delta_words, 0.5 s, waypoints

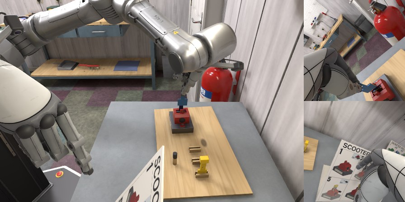R -155 228 199, 0 100 0, 88 0 -48, 74, tips 9 -10 133, 17 112 134, 7 47 80, -11 44 71. L 87 344 544, -25 97 6, 5 8 -100, 0, tips 17 -42 135, 18 -55 135, 7 -48 68, -11 -46 61. Camera 507, -2 58 82, 100 4 0

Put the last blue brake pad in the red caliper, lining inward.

R right 0 close 1t500500500i500500500m500500500r501499500 L left 3 down 11 away 1 ccw 2t505477491i504520491m500500500r500501501
